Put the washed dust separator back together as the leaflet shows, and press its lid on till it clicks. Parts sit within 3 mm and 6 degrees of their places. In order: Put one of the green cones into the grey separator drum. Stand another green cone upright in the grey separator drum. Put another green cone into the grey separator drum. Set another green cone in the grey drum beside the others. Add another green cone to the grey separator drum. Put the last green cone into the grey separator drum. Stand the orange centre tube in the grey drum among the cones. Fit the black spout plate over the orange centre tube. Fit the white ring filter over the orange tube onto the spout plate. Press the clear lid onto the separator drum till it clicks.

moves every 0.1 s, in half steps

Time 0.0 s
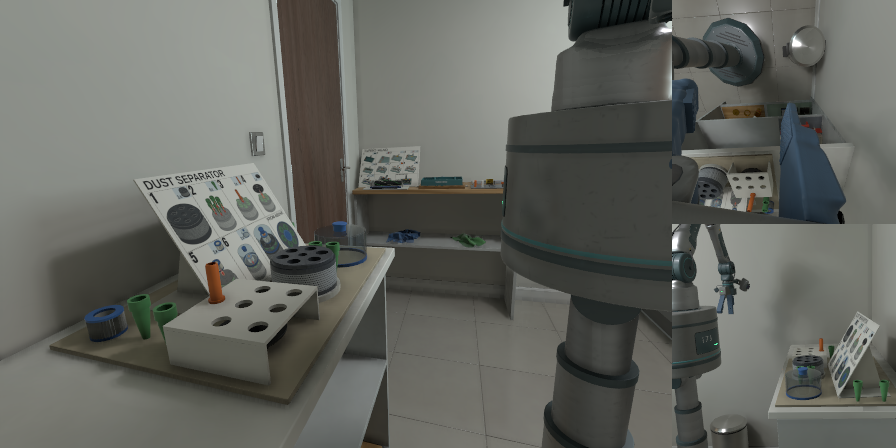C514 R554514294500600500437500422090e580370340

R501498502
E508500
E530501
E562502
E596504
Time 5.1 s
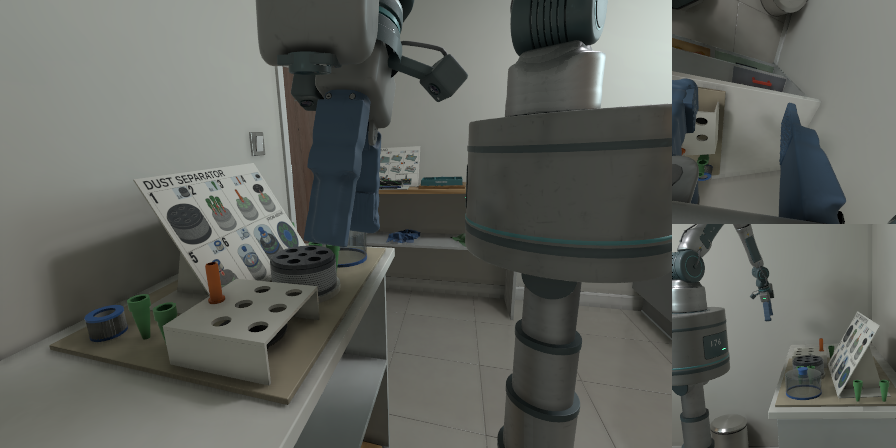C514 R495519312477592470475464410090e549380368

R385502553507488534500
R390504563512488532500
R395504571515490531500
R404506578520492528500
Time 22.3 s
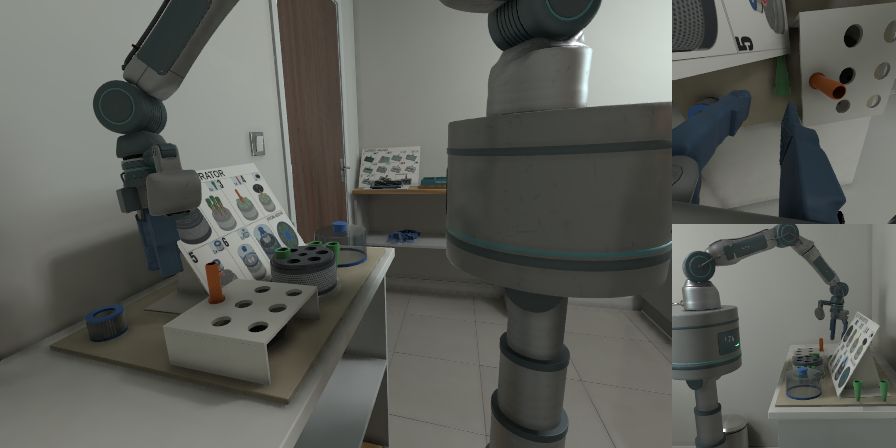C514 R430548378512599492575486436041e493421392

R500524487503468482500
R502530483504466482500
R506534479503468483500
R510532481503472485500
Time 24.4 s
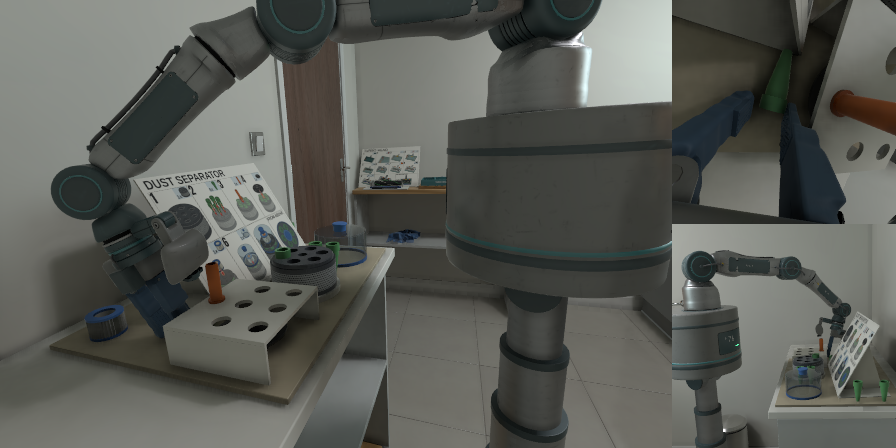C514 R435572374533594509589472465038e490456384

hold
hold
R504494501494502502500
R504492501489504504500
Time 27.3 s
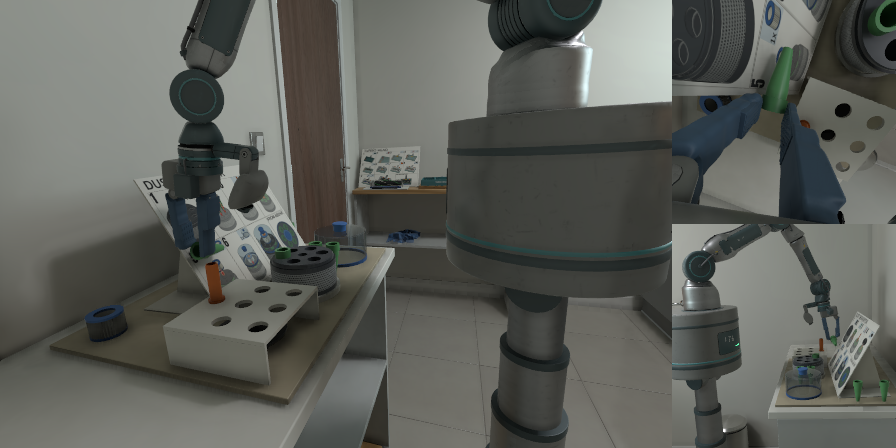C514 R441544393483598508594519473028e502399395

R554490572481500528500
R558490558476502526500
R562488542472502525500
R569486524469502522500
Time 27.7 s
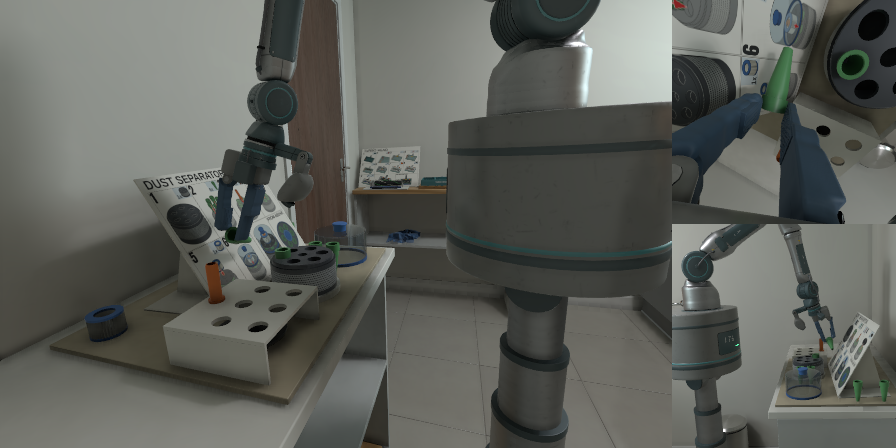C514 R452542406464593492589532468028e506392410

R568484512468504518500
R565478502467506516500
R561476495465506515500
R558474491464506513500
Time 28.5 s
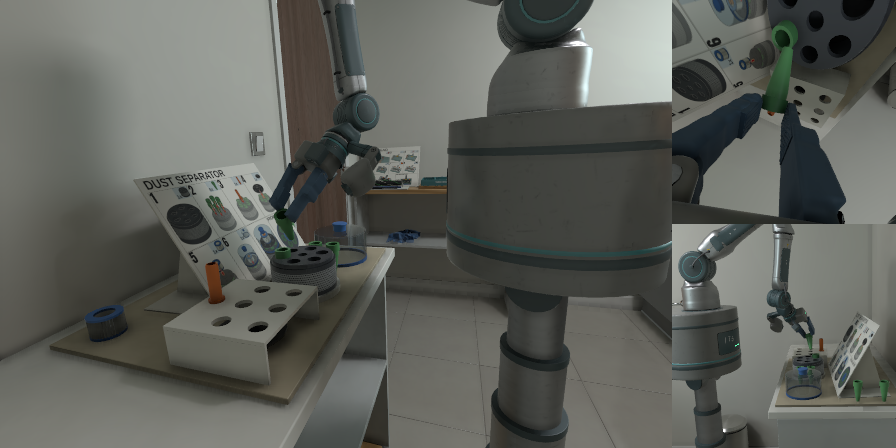C514 R476533405444570456578528444028e510393434

R535484497465512510500
R531492502465514509500
R526500508466514507500
R524506510468516508500
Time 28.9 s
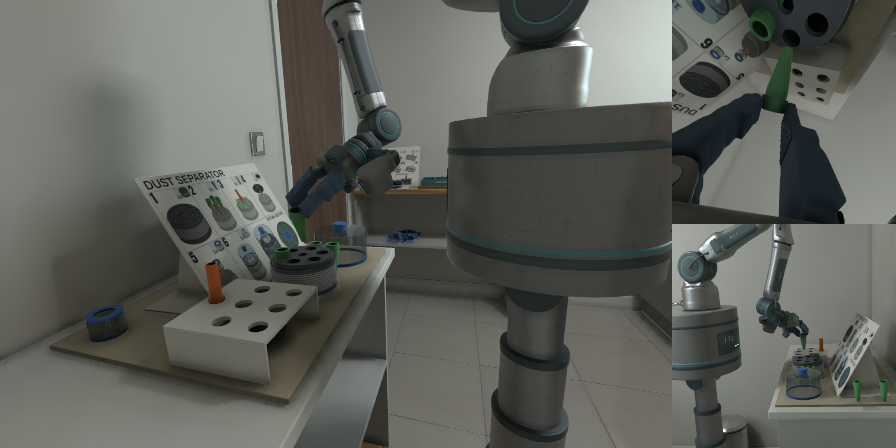C514 R482531405435554447570516431028e509403448

R521506511469516507500
R520504511471516508500
R518502509477512506500
R515500507482510504500
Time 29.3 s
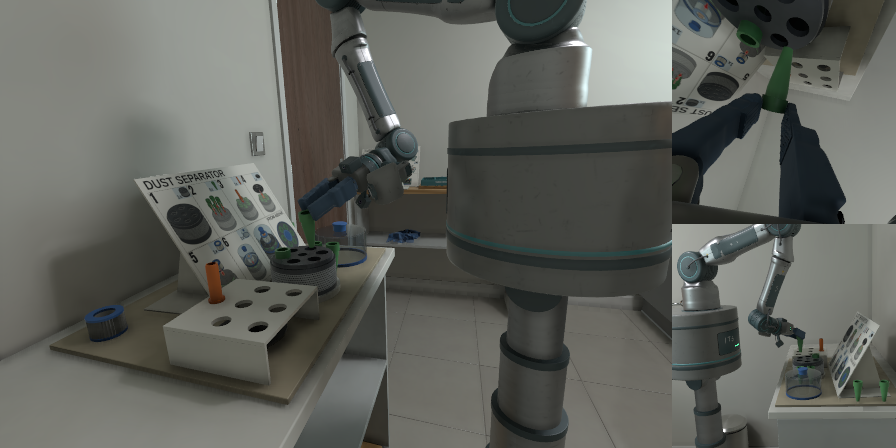C514 R486532407427539445561504421028e509418460

R509500505489506503500
R506500502493504502500
R504498501496502502500
hold
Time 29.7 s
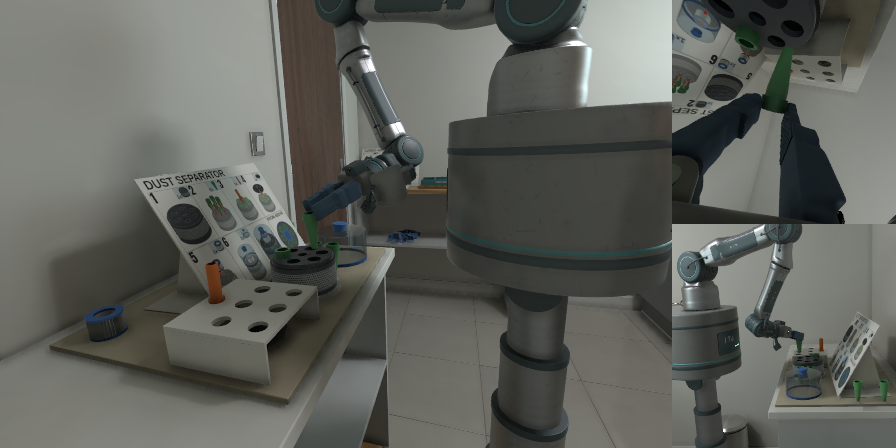C514 R487533408424535445559500419028e510422464

hold
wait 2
R501498498
R499498497
hold
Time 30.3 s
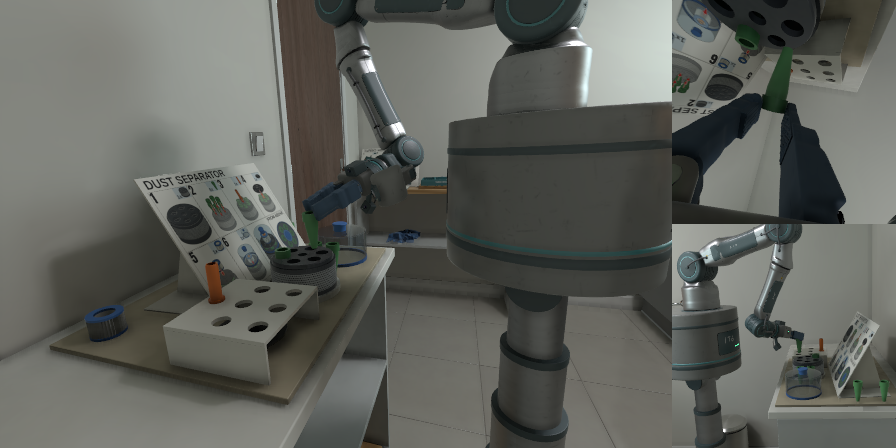C514 R487533408424534445559500419028e510422463

hold
hold
R503518502498500503500
R505538503495500504500
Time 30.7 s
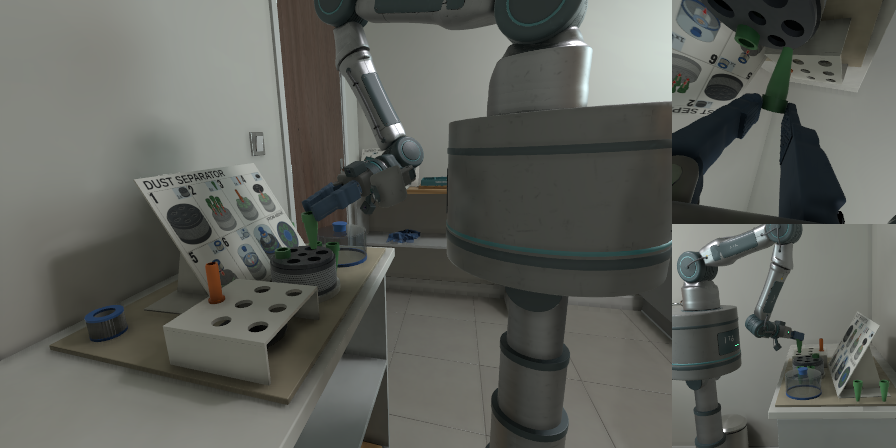C514 R487534408424534445559500419028e510424464

R504556505495500504500
R503566502498500503500
R503564499
R503550499
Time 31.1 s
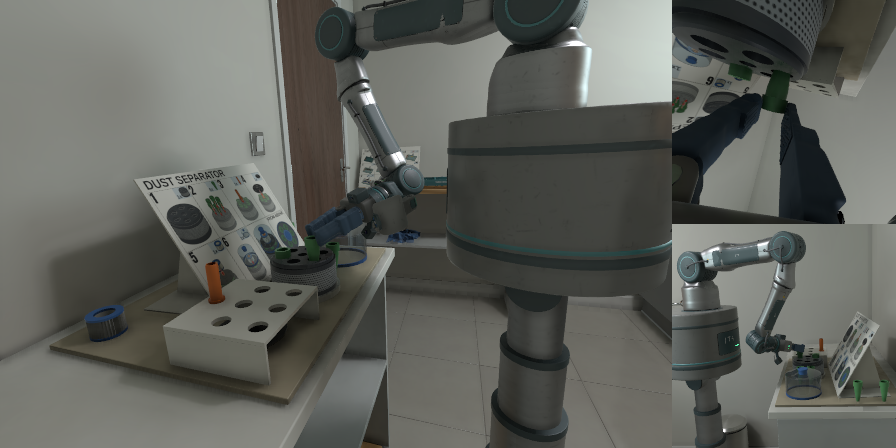C514 R487547409423530444559499419028e509441468

R503534499
R503520499
R501510498
R501504498
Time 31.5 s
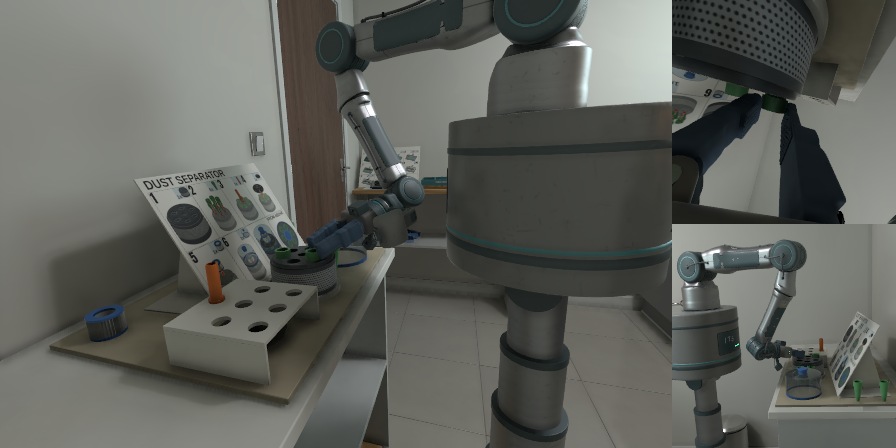C514 R487553409423530444559499419028e509446468

hold
R503500499
hold
hold
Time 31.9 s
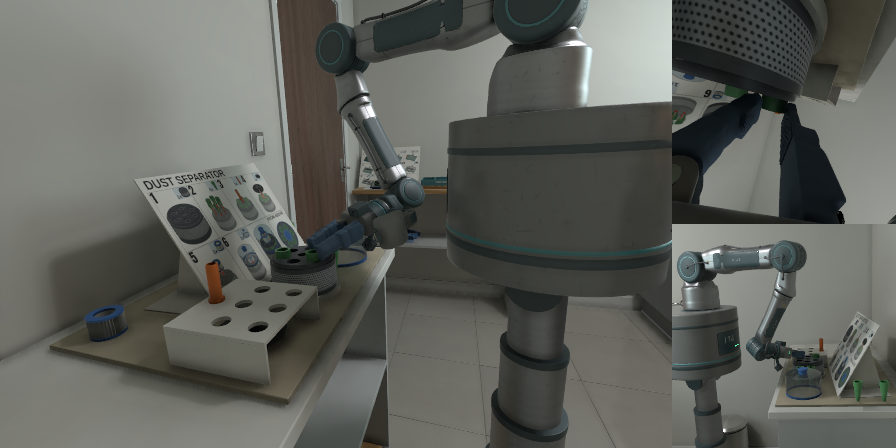C514 R487553409423530444559499419028e509447468

R501498498500500500513
hold
hold
R503498499
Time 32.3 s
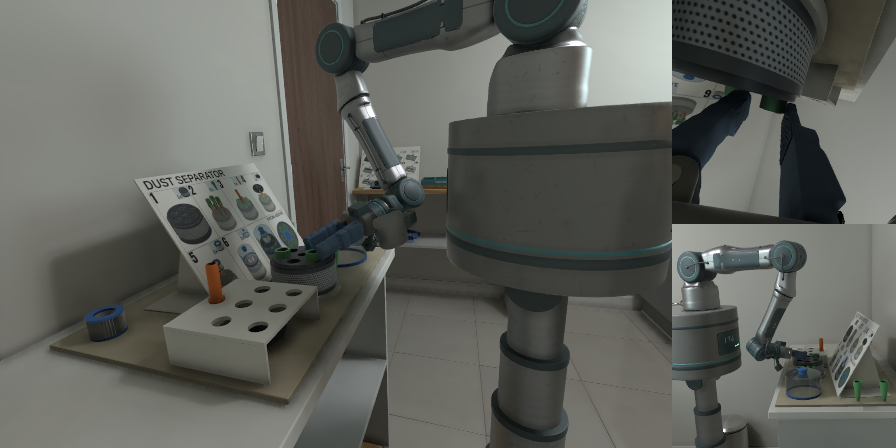C514 R487553409423530444559499419041e508447468

R503494499
R504474498
R505452496
R500446500507500500500
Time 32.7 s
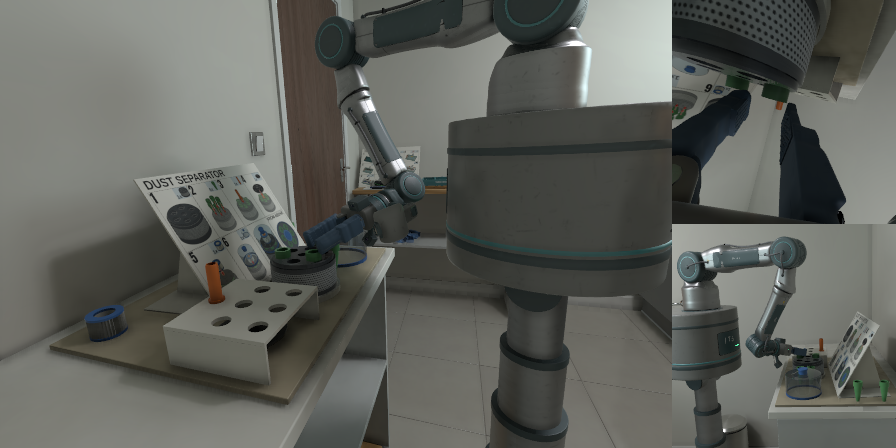C514 R488548409423530444559499419041e509442468

R494454508516498498500
R487470518526496499500
R484484525533494499500
R481492532534492498500
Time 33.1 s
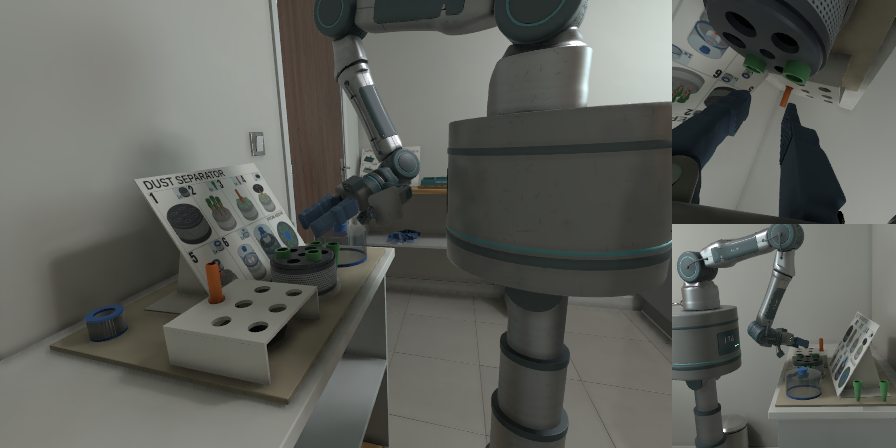C514 R485542412425540448561512421041e509427464

R481496537536494498500
R481494541538494497500
R481492540538494495500
R483486542538494495500
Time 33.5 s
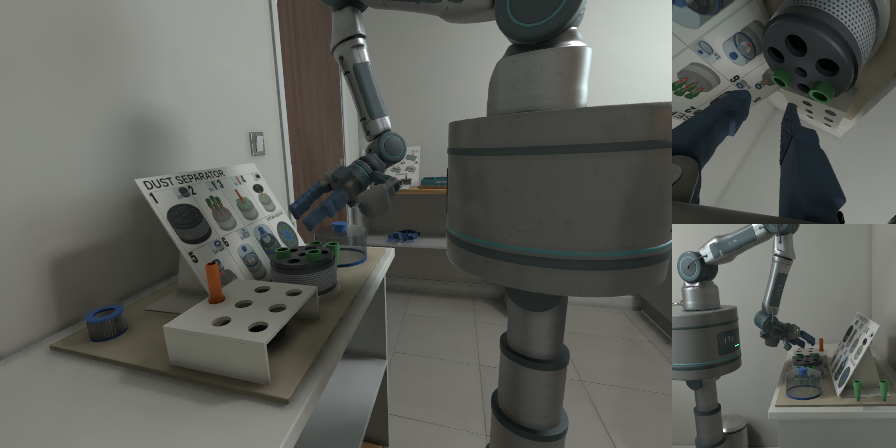C514 R480541421428555457565531430041e511413460

R484484544539494494500
R487480548538494493500
R488476549538496492500
R492478556537498490500
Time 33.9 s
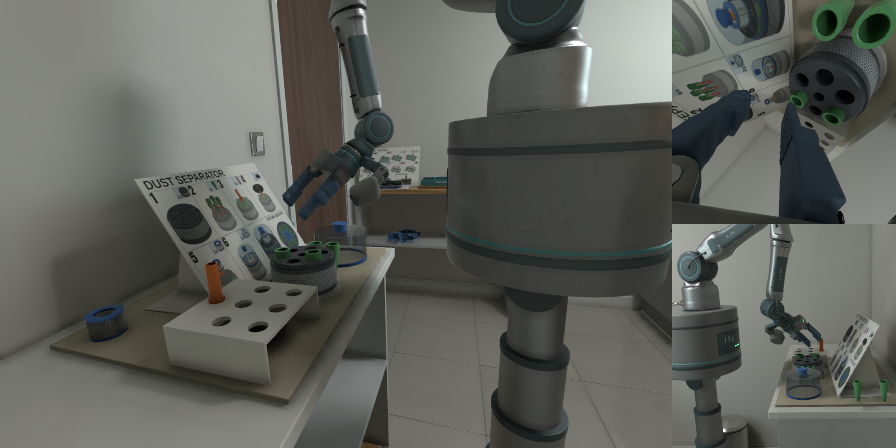C514 R477537431432568471569545444041e515399453

R491482562536498488500
R491488570536498486500
R493492576535500485500
R495496583534502481500
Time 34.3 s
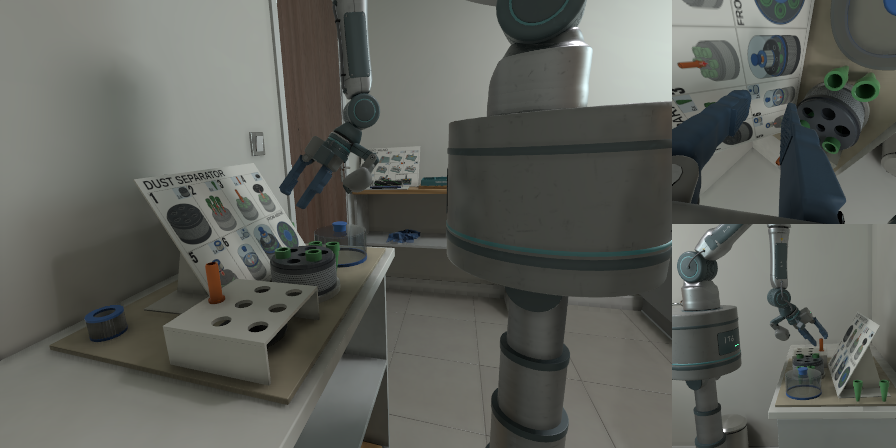C514 R475535446440579489575551458041e520389449

R497500589533502477500
R498504597529504474500
R503510602526506470500
R506514604520508467500
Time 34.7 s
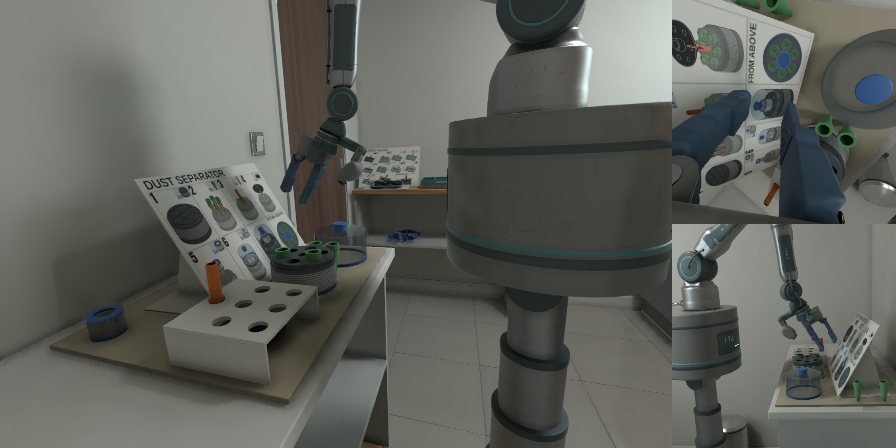C514 R474536466455589508583544466041e523386448

R508518599516508469500
R507514570510506475500
R505510541502504484500
R505506528503504490500
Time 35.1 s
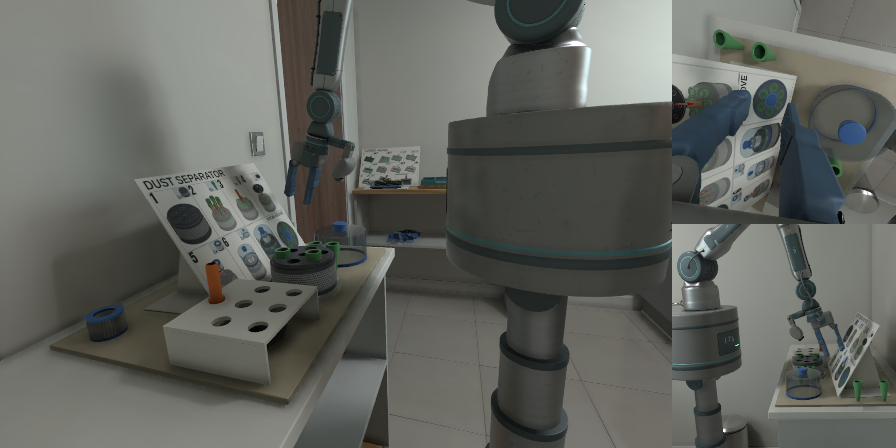C514 R475539481473595515588531465041e522389451

R506506526501502491500
R504506520499502492500
R502506521499502492500
R503506523498502490500
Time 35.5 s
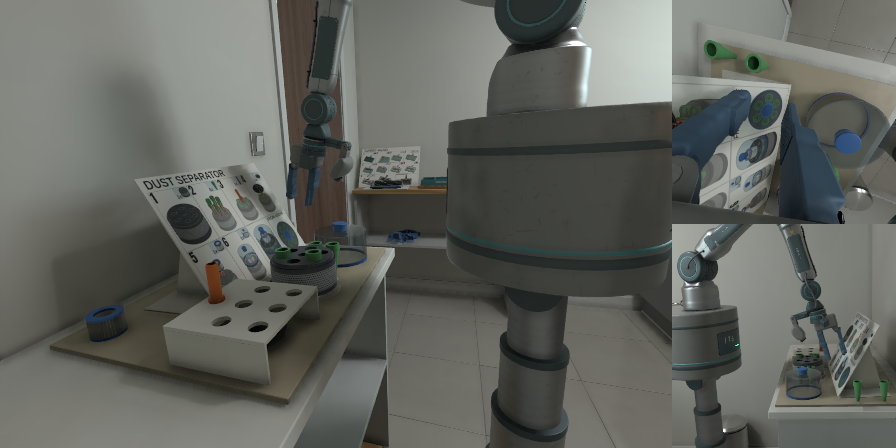C514 R476541485479597516590525464041e521392453

R507508525495502489500
R508520538490504482500
R507532551482504477500
R503538547472504477500
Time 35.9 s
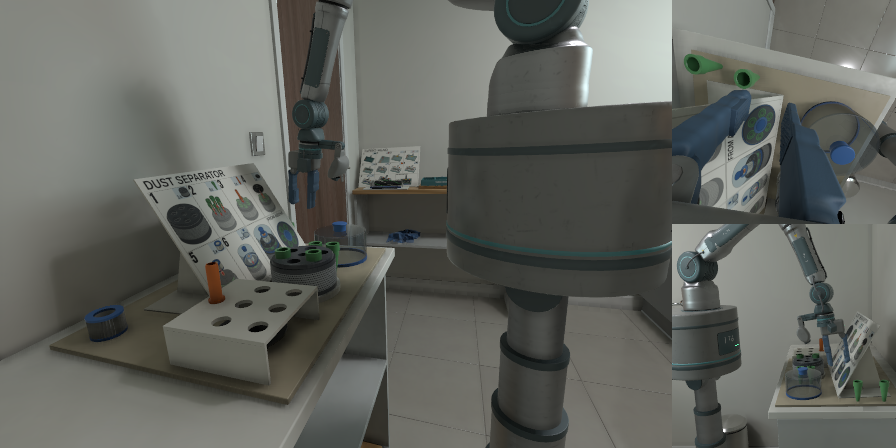C514 R477546493492599508591511460041e520399460

R499536533469502483500
R493528519465500491500
R487520510463498497500
R482512504462496504500
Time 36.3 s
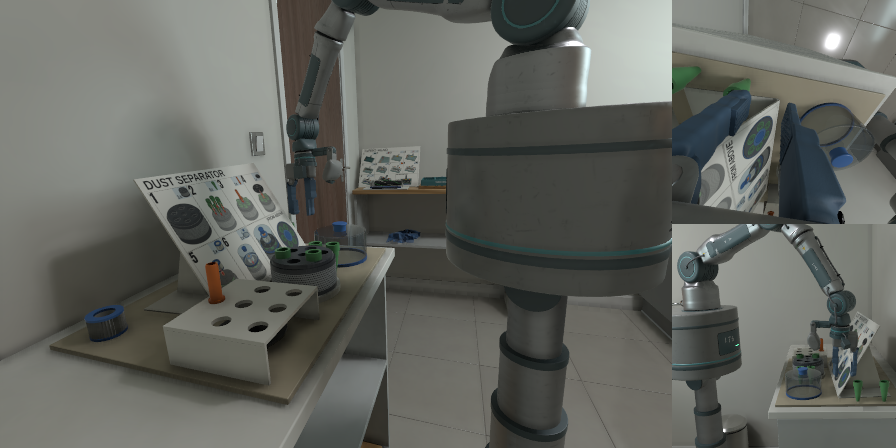C514 R475552499501599483591492460041e519414470

R478506501464494508500
R477498497466494511500
R475492498465494515500
R475488498467492520500
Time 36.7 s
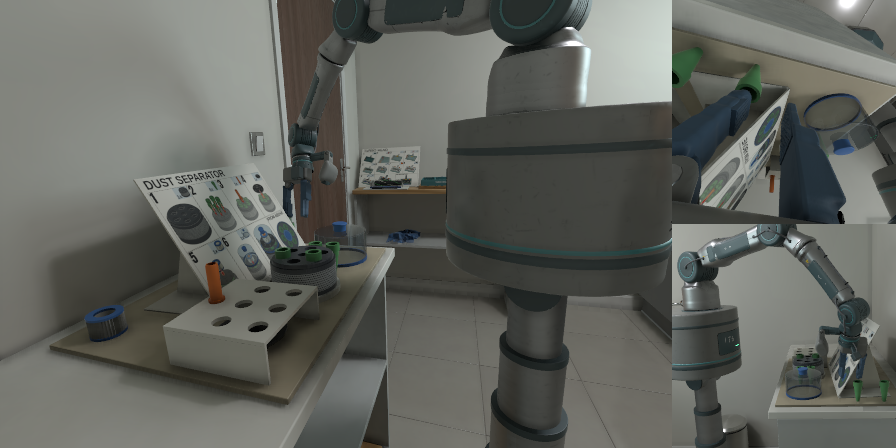C514 R470553499496590458594489467041e520428477

R478484498472492520500
R481480496476492520500
R484482497481494517500
R491486499485496513500
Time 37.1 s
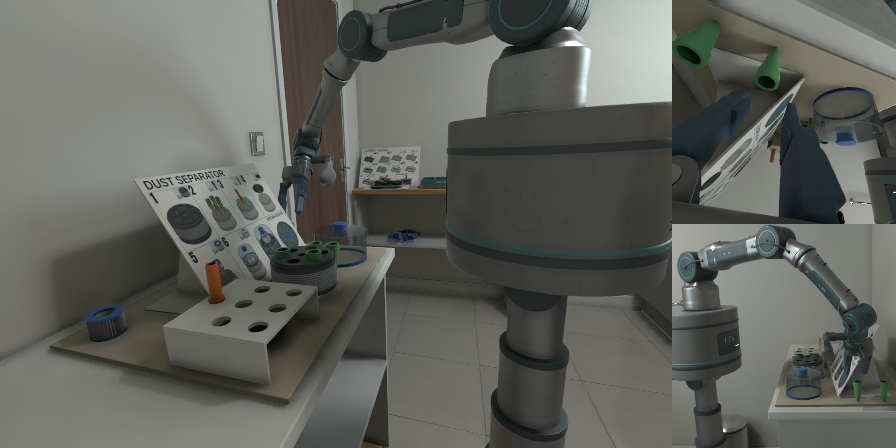C514 R465549499487580442597497474041e523437482

R495490497492498509500
R498492499495500505500
hold
hold
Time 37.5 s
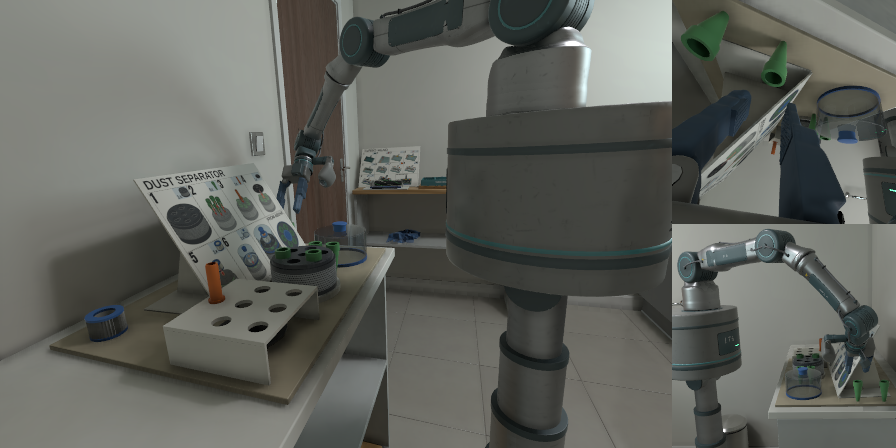C514 R464548500484577438597500475041e524439483

hold
hold
R501498496
R500498494
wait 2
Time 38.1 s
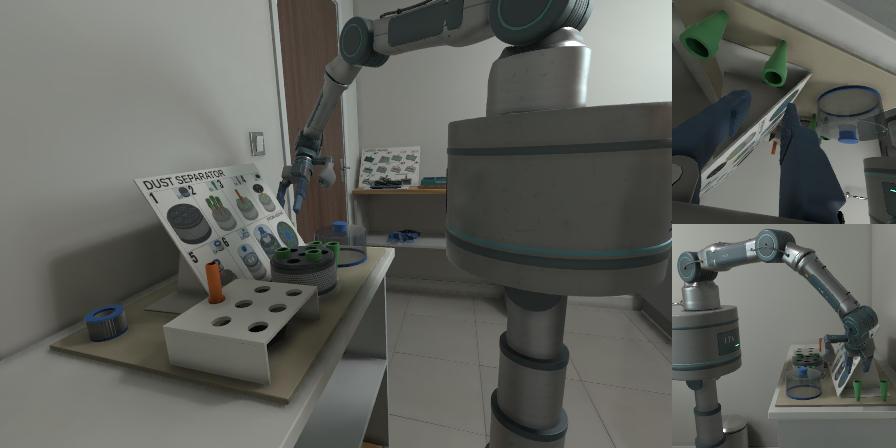C514 R464548499484577438597500475041e523439483

hold
R498514499
R495532497
R495540495
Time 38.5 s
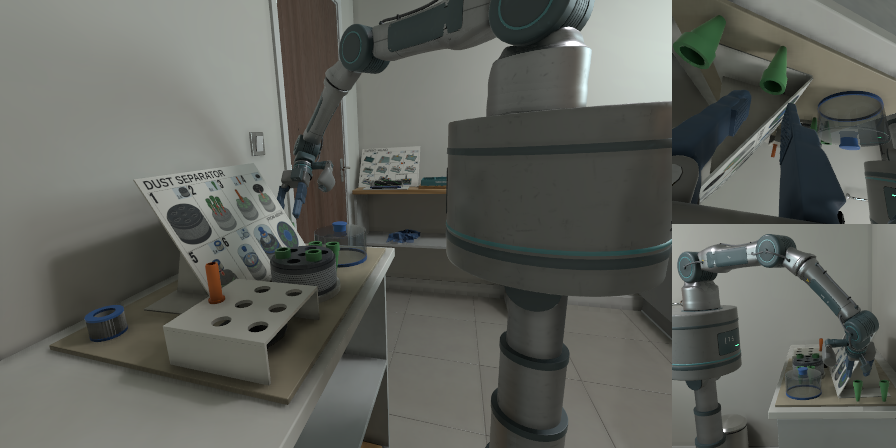C514 R463553499484577438597500475041e523443483

R495534497
R498524499500500500500
R499516498
R498508499
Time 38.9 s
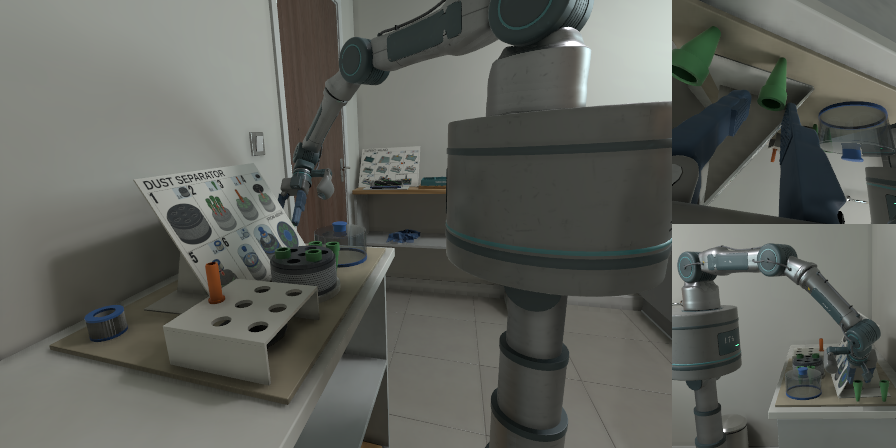C514 R463558499484576437597500475041e523450483

hold
hold
hold
R501498498500500500485
hold
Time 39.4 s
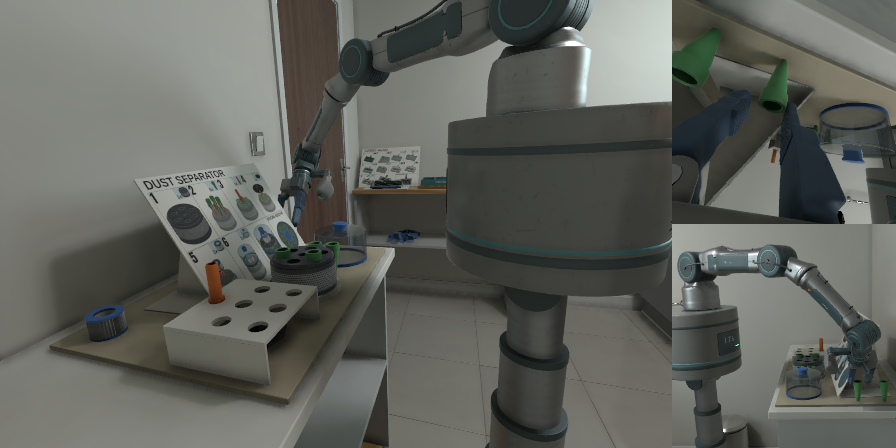C514 R462559499484576437597500475041e522451483

hold
hold
hold
hold
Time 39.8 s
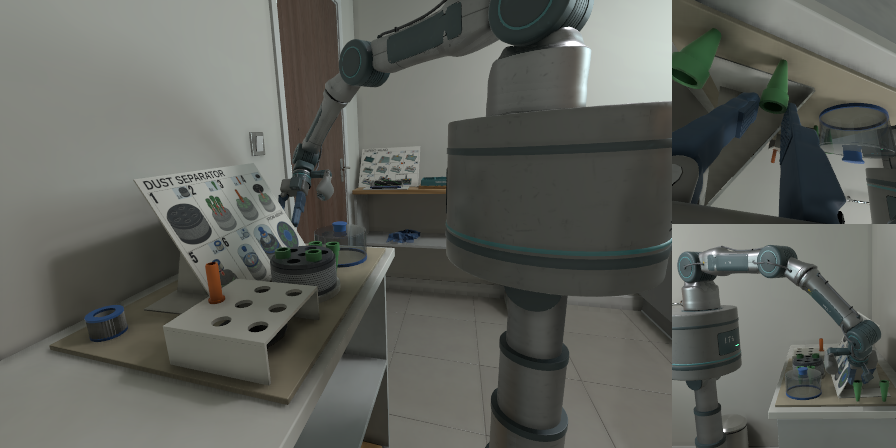C514 R462559499484576437597500475031e522452483

R505486497500500500493
R512466497
R524454498
R544456494
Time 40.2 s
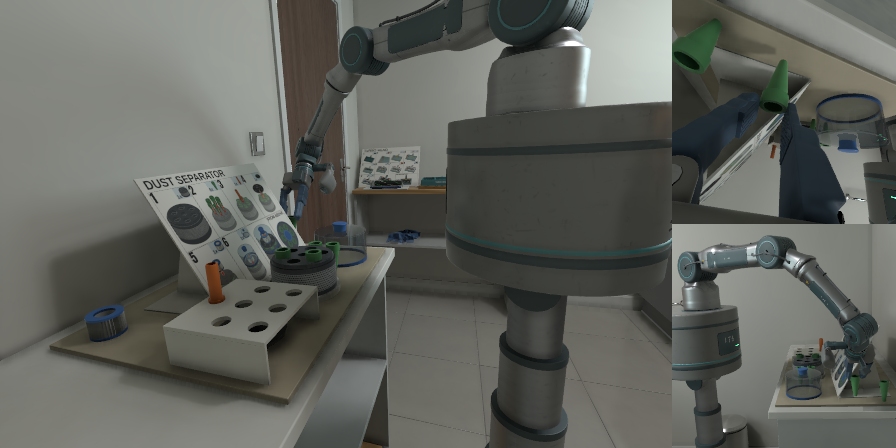C514 R466553499484576438597500475031e523444483

R554466477
R551474451
R541480423
R528484402
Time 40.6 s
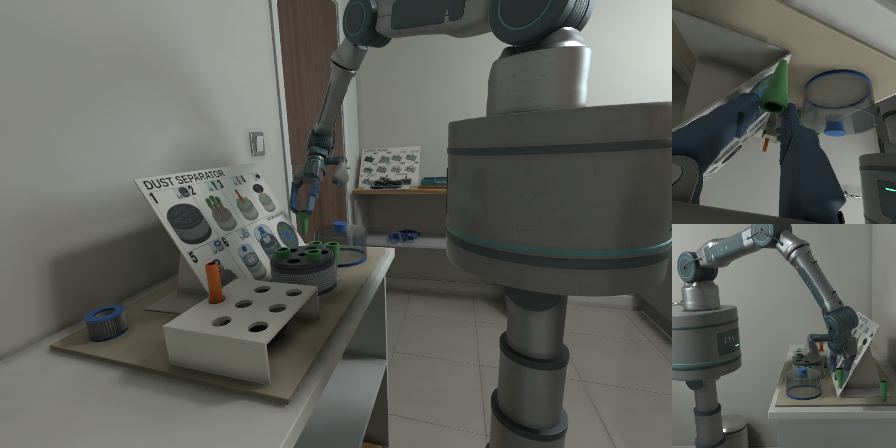C514 R476548488484576438597500475031e526427482

R516484390
R510480390
R504476389
R498476391
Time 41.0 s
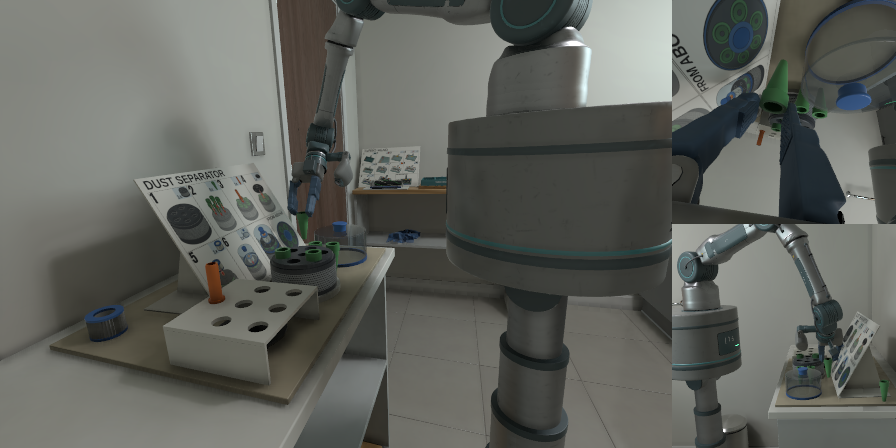C514 R477544465484577438597500475031e522414473

R494474392500498500500
R493472394
R495470394
R496470396
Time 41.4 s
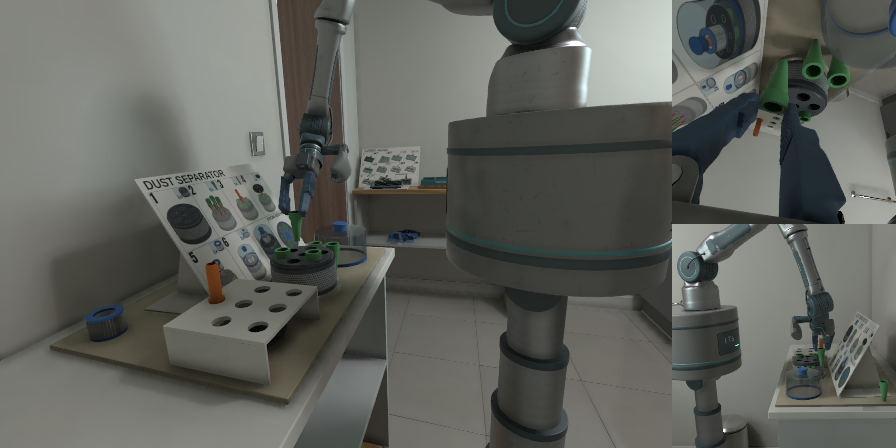C514 R475539442485577438597500476031e517404461

R496470404
R497474418
R499480438
R500486461
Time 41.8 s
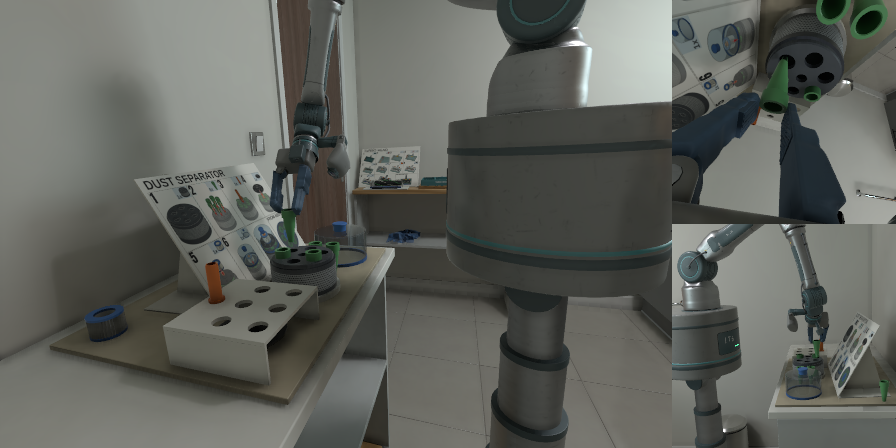C514 R474535426485577438597500476031e515397450

R502492477
R501494489
R503494495
R503496497
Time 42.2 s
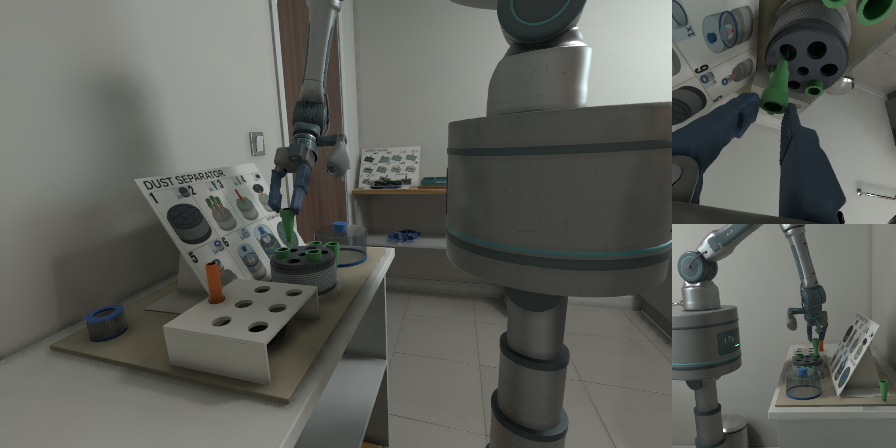C514 R474534424485577437597500476031e514396448

hold
hold
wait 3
R505496503
hold
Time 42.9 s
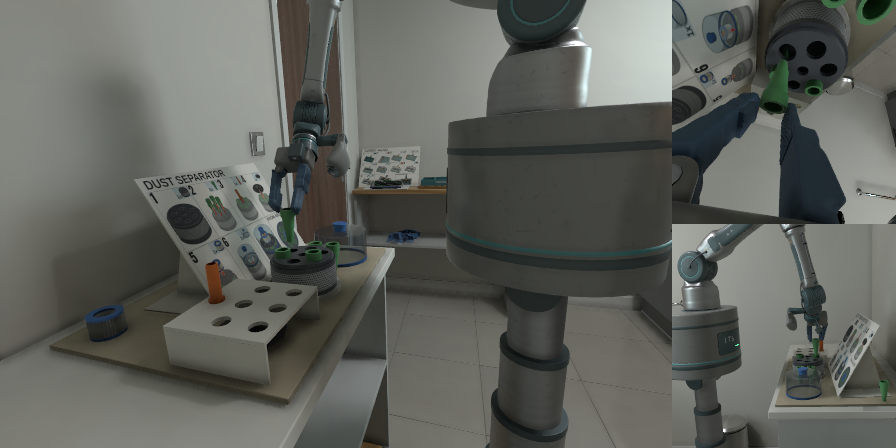C514 R475534424485577437597500476031e514396448

R502498501
hold
R502498500
R502500499
R504516499
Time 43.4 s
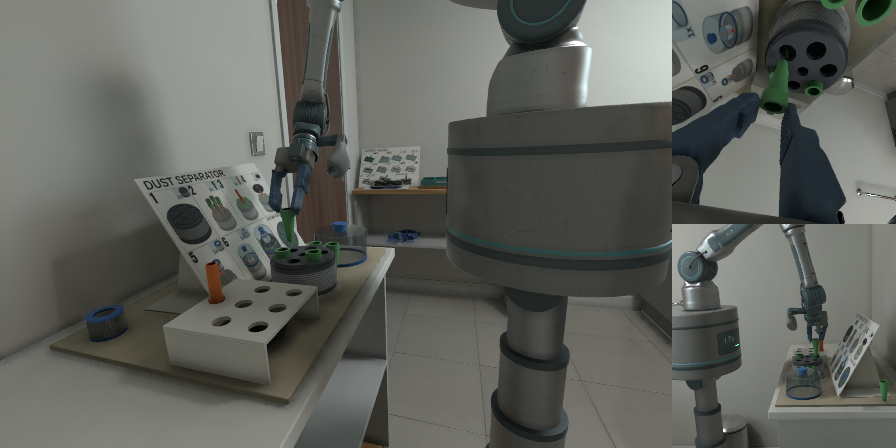C514 R474534424485577437597500476031e514396448

R504536499
R502556500500500498500
R500566502
R502560499
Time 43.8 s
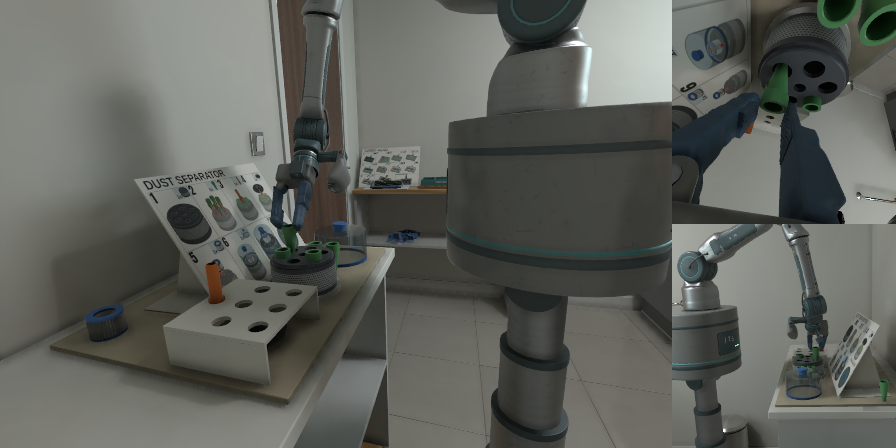C514 R474545424486576437597498476031e510406451

R504548499
R504530499
R502518499
R502508499
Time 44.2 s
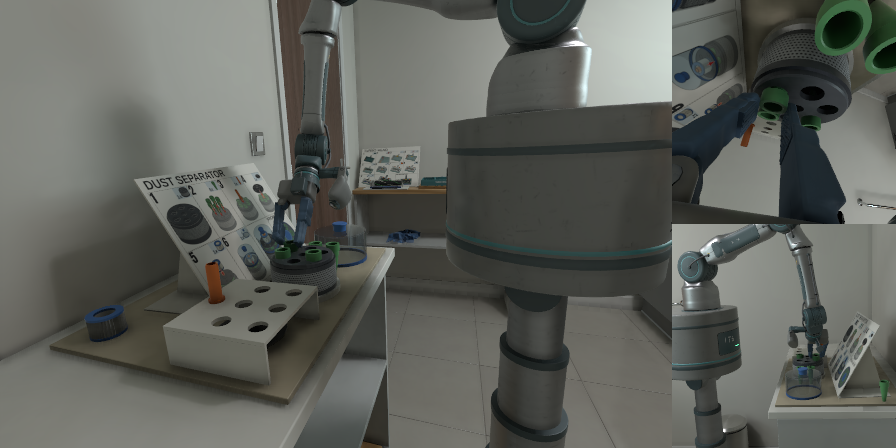C514 R474553424486576437597499476031e507412452

R504504499
hold
hold
R502500499500500500510
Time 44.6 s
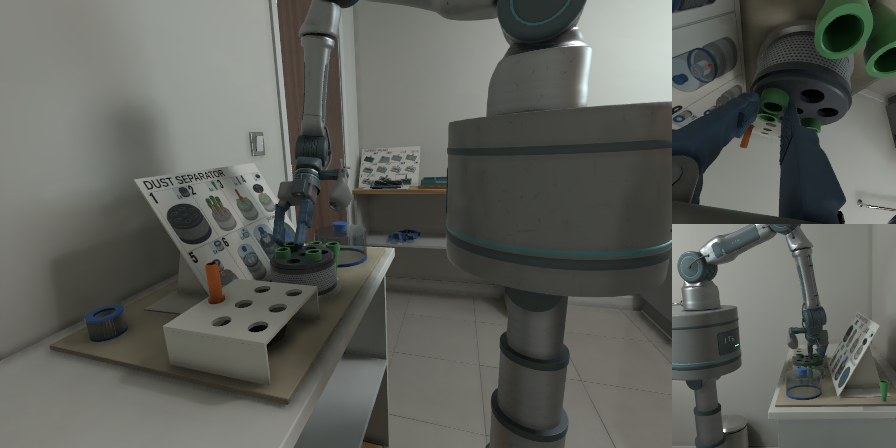C514 R475554424485576437597499476031e507413452

hold
hold
hold
R504486499
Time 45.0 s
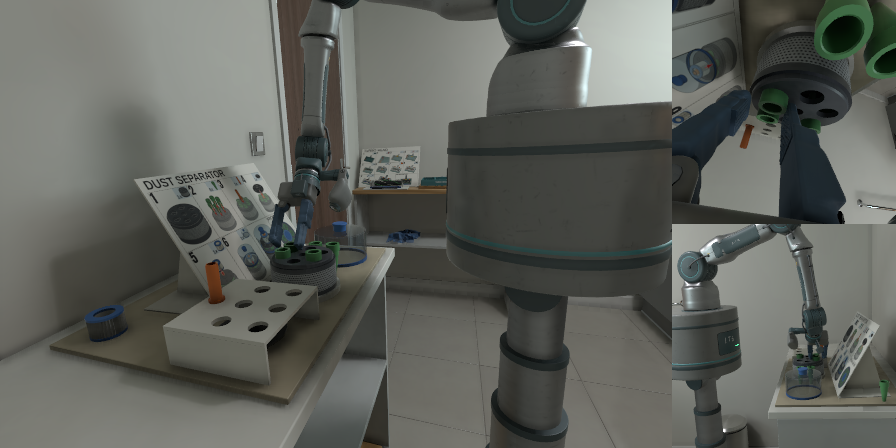C514 R475554424485576437597499476041e507413453

R508462498
R509444504500502500500
R507440517500504500500
R500448539500508500500
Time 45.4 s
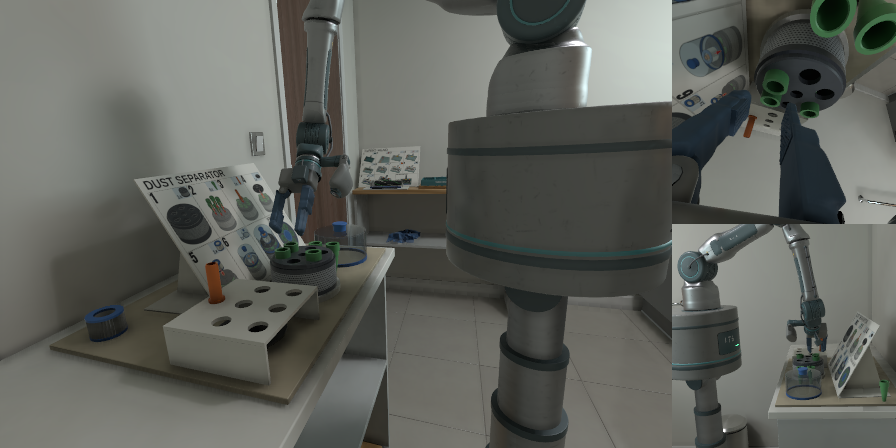C514 R475544426484577438597499474041e511405452

R494462566500512500500
R490474586500518500500
R488478599500520500500
R487478603500520500500
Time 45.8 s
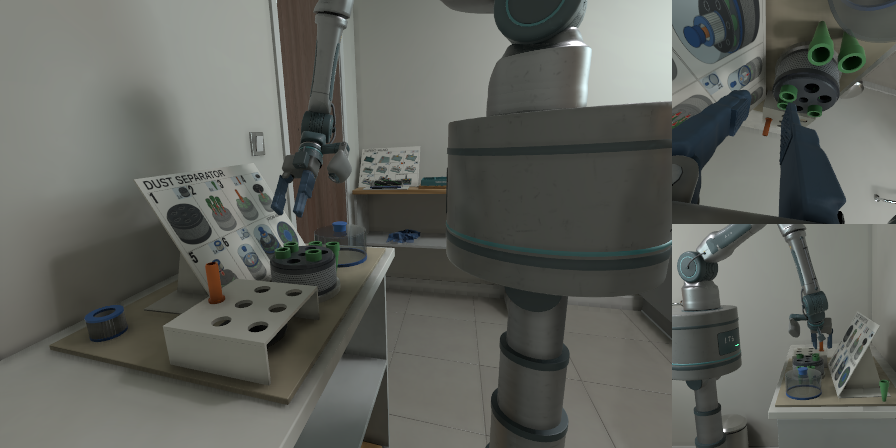C514 R473538443477577440593499463041e518401459

R487478603501520502500
R485480602501522502500
R483478600500522500500
R480478600500520500500
